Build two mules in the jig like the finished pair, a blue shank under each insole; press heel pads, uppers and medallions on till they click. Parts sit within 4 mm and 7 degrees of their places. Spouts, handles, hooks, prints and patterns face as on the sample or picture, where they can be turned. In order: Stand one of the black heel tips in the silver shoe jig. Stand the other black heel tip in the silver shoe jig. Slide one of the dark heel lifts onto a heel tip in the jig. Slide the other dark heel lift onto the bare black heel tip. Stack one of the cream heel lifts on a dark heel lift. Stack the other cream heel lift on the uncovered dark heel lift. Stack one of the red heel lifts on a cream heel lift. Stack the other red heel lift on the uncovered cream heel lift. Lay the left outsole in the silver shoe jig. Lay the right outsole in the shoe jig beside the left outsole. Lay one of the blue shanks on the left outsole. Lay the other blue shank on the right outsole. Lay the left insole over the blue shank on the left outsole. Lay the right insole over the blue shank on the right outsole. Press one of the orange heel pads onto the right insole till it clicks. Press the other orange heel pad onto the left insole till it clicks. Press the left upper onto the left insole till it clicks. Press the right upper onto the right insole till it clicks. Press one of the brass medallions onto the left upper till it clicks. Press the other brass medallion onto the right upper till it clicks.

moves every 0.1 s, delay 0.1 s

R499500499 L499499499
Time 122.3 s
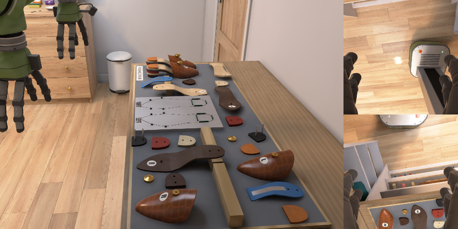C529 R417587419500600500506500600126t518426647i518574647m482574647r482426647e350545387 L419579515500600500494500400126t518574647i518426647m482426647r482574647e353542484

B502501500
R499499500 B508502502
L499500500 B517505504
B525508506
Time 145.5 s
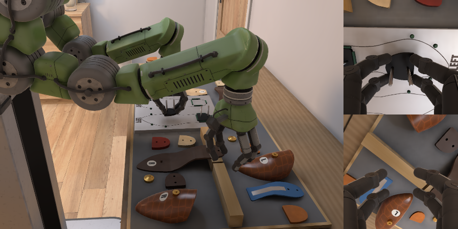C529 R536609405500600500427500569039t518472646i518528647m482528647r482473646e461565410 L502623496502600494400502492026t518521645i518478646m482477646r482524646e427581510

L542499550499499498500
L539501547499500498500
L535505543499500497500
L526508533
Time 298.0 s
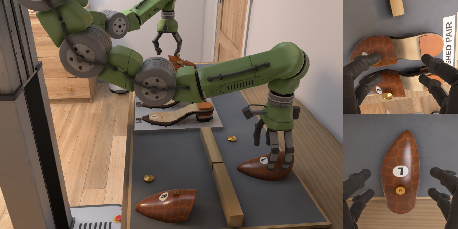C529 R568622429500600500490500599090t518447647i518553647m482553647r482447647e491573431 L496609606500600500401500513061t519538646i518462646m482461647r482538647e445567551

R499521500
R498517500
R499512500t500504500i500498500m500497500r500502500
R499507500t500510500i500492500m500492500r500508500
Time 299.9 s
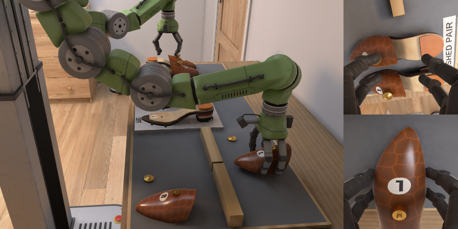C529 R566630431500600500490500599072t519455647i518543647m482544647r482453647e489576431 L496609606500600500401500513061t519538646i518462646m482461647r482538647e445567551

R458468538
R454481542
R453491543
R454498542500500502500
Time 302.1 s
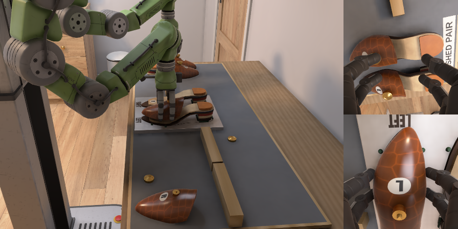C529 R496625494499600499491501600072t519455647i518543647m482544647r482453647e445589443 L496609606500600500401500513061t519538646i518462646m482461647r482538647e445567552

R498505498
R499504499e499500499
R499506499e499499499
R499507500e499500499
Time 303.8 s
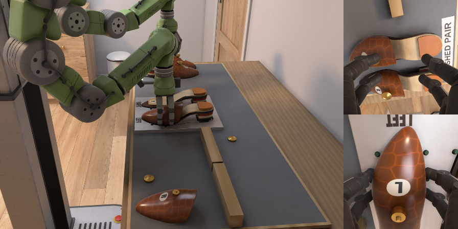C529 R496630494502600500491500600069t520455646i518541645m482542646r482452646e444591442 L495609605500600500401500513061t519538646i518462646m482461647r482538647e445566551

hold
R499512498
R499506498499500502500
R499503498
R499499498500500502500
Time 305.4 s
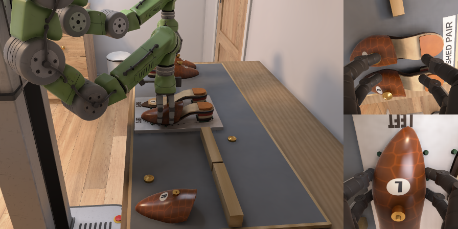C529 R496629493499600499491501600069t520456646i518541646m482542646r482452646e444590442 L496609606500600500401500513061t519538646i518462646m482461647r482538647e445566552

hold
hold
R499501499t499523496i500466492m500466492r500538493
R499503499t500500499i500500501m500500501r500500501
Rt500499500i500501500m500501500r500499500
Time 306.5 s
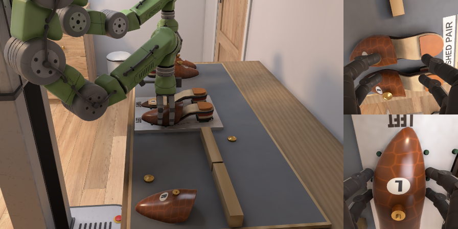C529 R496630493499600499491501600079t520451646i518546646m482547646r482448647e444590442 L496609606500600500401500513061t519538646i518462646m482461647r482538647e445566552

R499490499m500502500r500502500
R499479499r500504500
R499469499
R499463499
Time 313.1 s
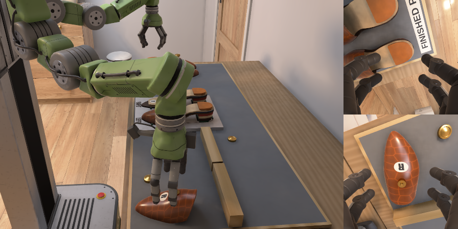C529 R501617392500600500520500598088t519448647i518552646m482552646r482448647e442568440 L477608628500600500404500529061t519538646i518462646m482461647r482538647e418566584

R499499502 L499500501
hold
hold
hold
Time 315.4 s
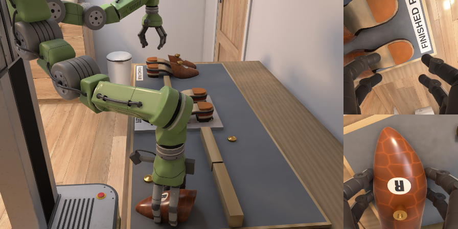C529 R501634393500600500520500598072t519454647i518542646m482544646r482453646e441575441 L477608629500600500404500529061t519538646i518462646m482461647r482538647e418566584

R499488506500499500500
R499475519499498500500
R499464534500497500500
R499457549500497500500
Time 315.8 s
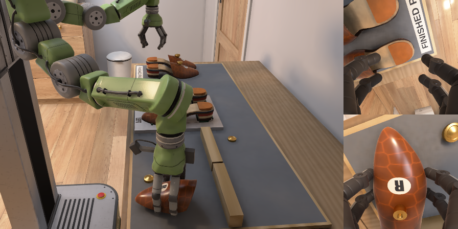C529 R501628397500600499518501598072t519454647i518542646m482544646r482453646e440574443 L478608628500600500404500529061t519538646i518462646m482461647r482538647e418566584

R499457559500497500500
R498464565500496501500
R499474565501496501500
R499486565502496501500
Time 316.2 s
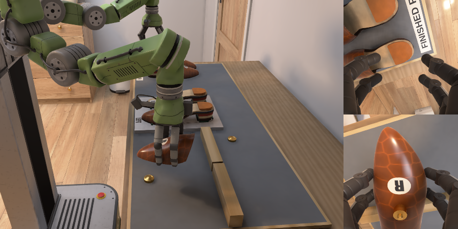C529 R501612421501600498513502599072t519454647i518542646m482544646r482453646e435571454 L477608629500600500404500529061t519538646i518462646m482461647r482538647e418566584

R498495565501496501500
R498499565501496500500
R497500565501496500500
R496500565501496500500
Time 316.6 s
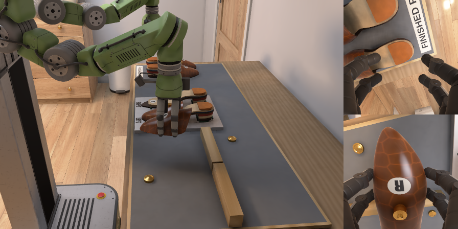C529 R500610448501600499508501600072t519454647i518542646m482544646r482453646e429571464 L478608629500600500404500529061t519538646i518462646m482461647r482538647e418566584

R495500565501495501500
R495500564501495501500
R495500565502496500500
R494500564501496500500
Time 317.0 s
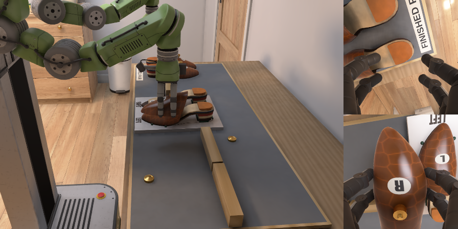C529 R498610474500600498501502600072t519454647i518542646m482544646r482453646e426573470 L477609629500600500404500529061t519538646i518462646m482461647r482538647e418566584

R493500565501496500500
R493501564501496500500
R492505564501496500500
R492514562501496500500
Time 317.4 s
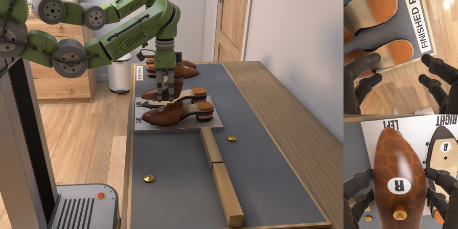C529 R496610501500600498496502600072t519454647i518542646m482544646r482453646e427574476 L477609629500600500404500529061t519538646i518462646m482461647r482538647e418566584

R493523558501496500500
R495530544502497500500
R496531530
R497524515
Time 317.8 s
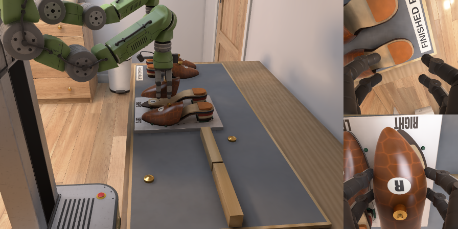C529 R493620522500600499491501600072t519454647i518542646m482544646r482453646e431581484 L478609629500600500404500529061t519538646i518462646m482461647r482538647e418566584

R498514505501499499500
hold
hold
Re497478498
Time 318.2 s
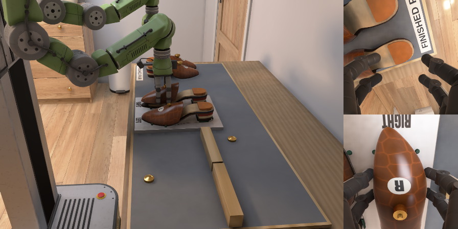C529 R493626525501600499490501600072t519454647i518542646m482544646r482453646e430585485 L477609629500600500404500529061t519538646i518462646m482461647r482538647e418566584

hold
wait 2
R499500498
hold
hold
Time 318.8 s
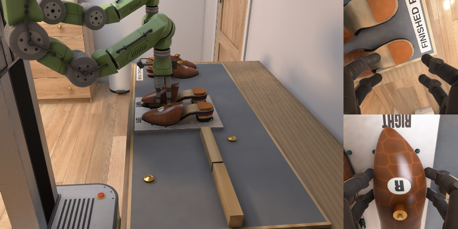C529 R493626525501600500490500600072t519454647i518542646m482544646r482453646e430585485 L477609629500600500404500529061t519538646i518462646m482461647r482538647e418566584

R499499499
Re497477498
Re497477498
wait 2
R499500499500501501500
R500502499499501501500
R500503499
R499504499
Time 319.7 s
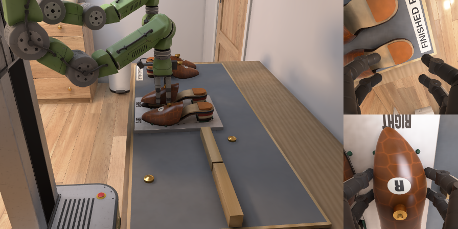C529 R493626524500600499491501600072t519454647i518542646m482544646r482453646e430585485 L477609629500600500404500529061t519538646i518462646m482462647r482538647e418566584

R499506499
R499507499
R499505499
hold
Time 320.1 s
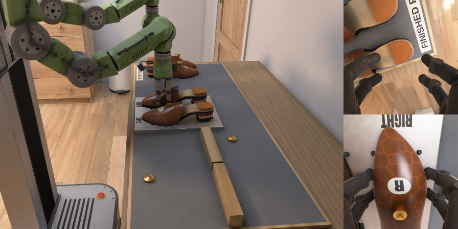C529 R493629524500600499491501600072t519454647i518542646m482544646r482453646e430586485 L477609629500600500404500529061t519538646i518462646m482461647r482538647e418566584

hold
R499502499t499519498i500470494m500468494r500535494
R499505499500500499500t499535493i500451483m500449483r500554483
R499508499t500545486i500440471m500438471r500565471
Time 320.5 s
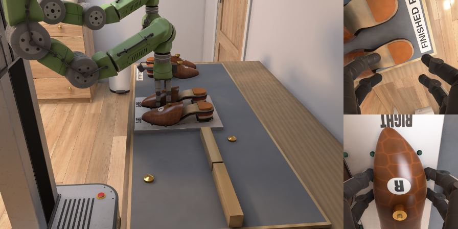C529 R493629524500600499491501600071t519454647i518542646m482544646r482453646e430586485 L477609629500600500404500529061t519538646i518462646m482461647r482538647e418566584

R499511499500501499500i500440471r500566470
R499514498t500545486m500438472
R499516498500500500500i500440472r500565471
R499517498
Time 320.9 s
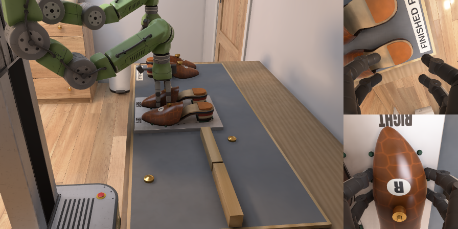C529 R493630525502600500491501600070t519455646i518541645m482543646r482454646e430587484 L477608629500600500404500529061t519538646i518462646m482461647r482538647e419566584

R499518498
hold
hold
R499512498
R499506498499500502500
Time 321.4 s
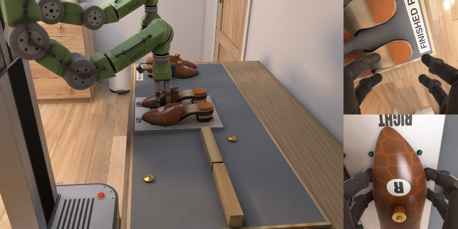C529 R493630525503600500491500600070t519455646i518541645m482543646r482454646e430587484 L477608629500600500404500529061t519538646i518462646m482461647r482538647e418567584

R499502498
R499499498500500502500
R499497498
R499496499
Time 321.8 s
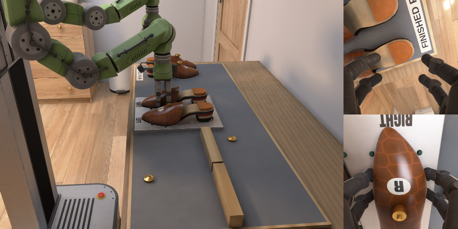C529 R493630524500600499491501600070t519455646i518541646m482543646r482454646e430587484 L478609629500600500404500529061t519538646i518462646m482461647r482538647e419567584

hold
hold
hold
R499500499t499535492i500451482m500450483r500553483
R499502499t500512499i500482498m500481498r500520499
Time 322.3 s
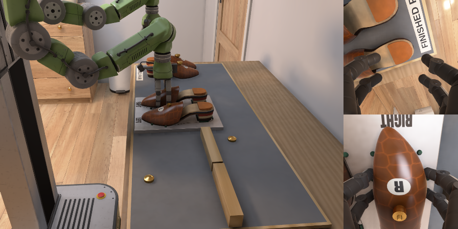C529 R493629524500600499491501600070t519455646i518541646m482543646r482454646e430586485 L477609629500600500404500529061t519538646i518462646m482461647r482538647e418566584

Rt500499500i500500501m500500501r500500501
Rt500499500i500501500m500501500r500499500
Rt500499500i500501500m500501500r500499500
Rt500499500i500501500m500501500r500499500
Rt500495500i500506500m500505500r500496500
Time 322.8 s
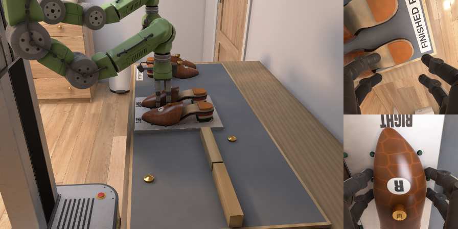C529 R493630524500600499491501600076t519452646i518544646m482546646r482451646e430587484 L477609629500600500404500529061t519538646i518462646m482461647r482538647e418566584

Rt500494500i500510500m500508500r500493500
R499495499t499496501m500506500r500495500
R499489499t499506501i500496500m500496500r500504500
R500478499t499514500i500488500m500488500r500512500
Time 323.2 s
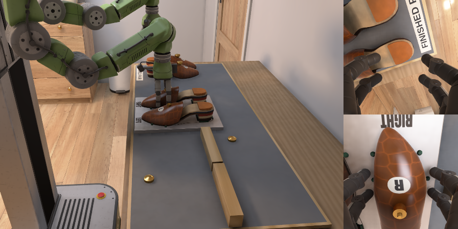C529 R493629524500600499491501600089t519447646i518552646m482552646r482446647e430586485 L477609629500600500404500529061t519538646i518462646m482461647r482538647e418566584

R500468499t500515500i500487500m500488500r500512500
R500462497t500509500i500488500m500488500r500512500
R500463493t500503500i500488500m500488500r500512500
R501473481t500501500i500488500m500488500r500512500
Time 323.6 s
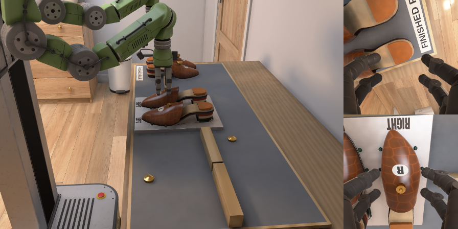C529 R493617524500600499491501600062t518462647i518539646m482540646r482458647e431580485 L477609629500600500404500529061t519538646i518462646m482461647r482538647e418566584

R503484467t500506500i500488500m500488500r500512500
R505493453t500512500i500489500m500488500r500512500
R506497444t500512500i500495500m500495500r500511500
R506500440t500512500i500495500m500495500r500505500
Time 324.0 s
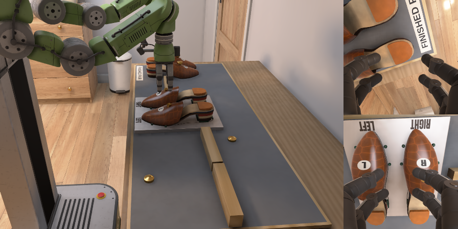C529 R495609509500600500491500600038t518470647i518524647m482525647r482473647e430575481 L477609629500600500404500529061t519538646i518462646m482461647r482538647e418566584

R506500440t500505500m500497500r500504500
R505500440t500501500i500498500m500498500
R504500439t500508497i500487496m500487496r500514496
R503502439t500501500i500499500m500499500r500501500
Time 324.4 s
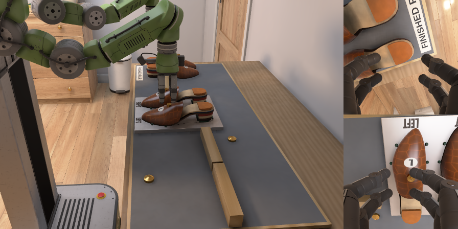C529 R498609484500600500491500600028t518477647i518521646m482521646r482479647e427574473 L477609629500600500404500529061t519538646i518462646m482461647r482538647e418566584

R502503439t500508498i500490497m500490497r500510497
R500508439t500497502i500506502m500505502r500494502
R499514439t500498501
R496521439
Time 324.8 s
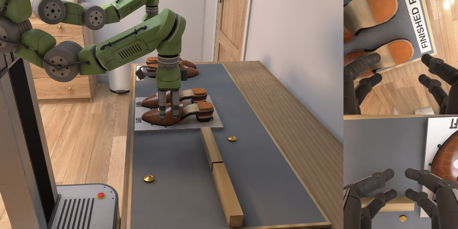C529 R499612459500600500491500600018t518482646i518516645m482516645r482484646e427574468 L477609629500600500404500529061t519538646i518462646m482461647r482538647e418566584

R493524439
R489526441
R486526443m500501500
R485522449
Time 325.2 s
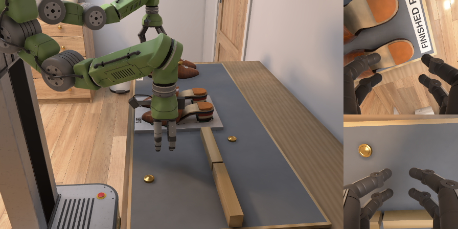C529 R496622434500600500491500600025t518479647i518521647m482520647r482479647e427578462 L478608629500600500404500529061t519538646i518462646m482461647r482538647e418566584

R486517458
R490511473
R495505486500500500500
R498502495
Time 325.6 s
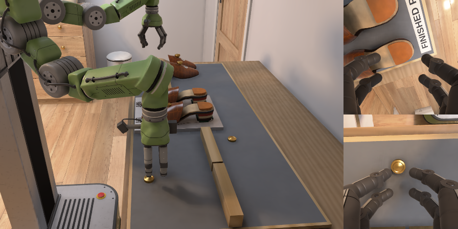C529 R491628419500600500491500600025t518479647i518521647m482521647r482479647e426581458 L477608629500600500404500529061t519538646i518462646m482461647r482538647e418566584

hold
hold
hold
hold
hold
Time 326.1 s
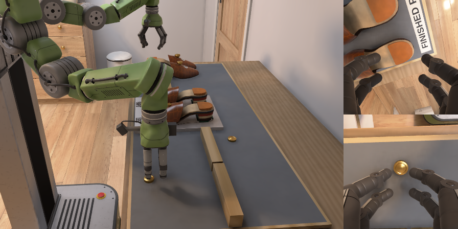C529 R491629419500600500491500600025t518479647i518521647m482521647r482479647e427581457 L477608629500600500404500529061t519538646i518462646m482461647r482538647e418566584

hold
R499499501
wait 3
R500506500499499500500
R501512500499499499500
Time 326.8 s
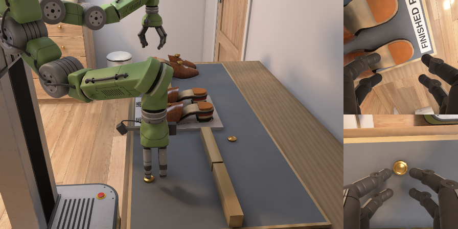C529 R491629419500600500491500600025t518479647i518521647m482521647r482479647e427581457 L477608629500600500404500529061t519538646i518462646m482461647r482538647e418566584

R500512500
R500507500
R499503500
hold
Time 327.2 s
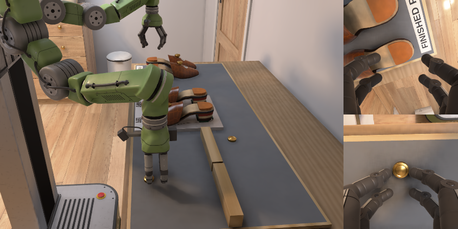C529 R492633419500600499490501600025t518479647i518521647m482521647r482479647e426583458 L478608629500600500404500529061t519538646i518462646m482461647r482538647e418566584

hold
R499500500t500503500i500497500m500497500r500503500
Rt500505500i500495500m500495500r500506500
Rt500505500i500495500m500495500
Rt500500499i500500499m500495500r500506500
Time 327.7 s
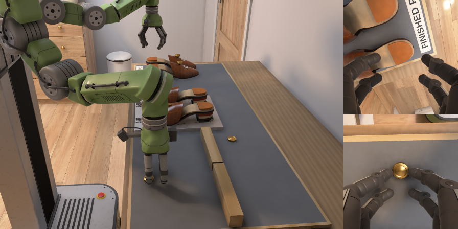C529 R492633419500600499490501600022t518481647i518519647m482519647r482481647e426583458 L477608629500600500404500529061t519538646i518462646m482461647r482538647e418566584

Rt500502500i500498500m500498500r500502500
Rt500506498i500492497m500494498r500506497
Rt500508498i500489497m500493497r500507497
Rm500493497r500507497
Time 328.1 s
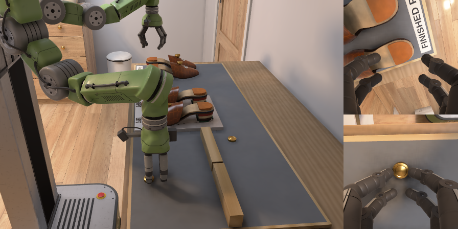C529 R492633419500600499490501600020t518483647i518519647m482514646r482487646e426583458 L477608629500600500404500529061t519538646i518462646m482461647r482538647e418566584

Rt500506498i500491497
Rt500505499i500491498m500496499r500504499
Rt500506498i500490496m500496498r500504498
Ri500489496m500495498r500505498
R499500500t500507497i500487495m500494498r500506498
R499497503500498500500t500508496i500486494m500494497r500507497
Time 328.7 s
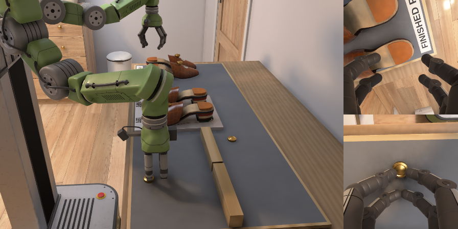C529 R492633419500600499490501600011t518487646i518514646m482507643r482494643e426583458 L477609629500600500404500529061t519538646i518462646m482461647r482538647e418566584

R502489512500493500500t500509496i500485494m500493497r500508497
R505480523500487500500
R508471538500478500500
R509466550500471500500
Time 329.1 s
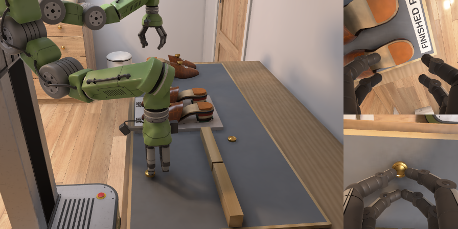C529 R493629424500600499481501598011t518487646i518514646m482507643r482495644e426581459 L478608628500600500404500529061t519538646i518462646m482461647r482538647e418566584

R510464558500467500500
R510466560501466501500
R508472561501465501500
R506480561501465500500
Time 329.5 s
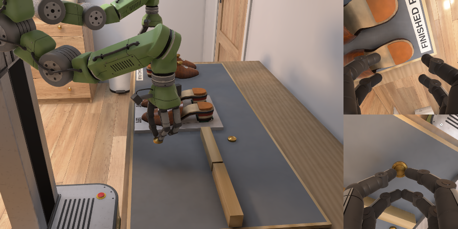C529 R497615446500600499440501580011t518487646i518514646m482507643r482495644e425574465 L477609629500600500404500529061t519538646i518462646m482461647r482538647e418566584

R505489561501465500500
R503495561501465500500
R501498561501465501500
R499500560501465501500
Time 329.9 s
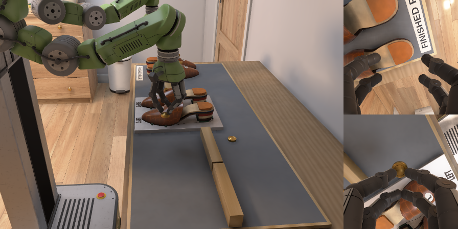C529 R499609472500600499409501542011t518487646i518514646m482507643r482495644e425570470 L477609629500600500404500529061t519538646i518462646m482461647r482538647e418566584

R499502554501469500500
R499504544501474499500
R499505529501483500500
R499503515501491500500
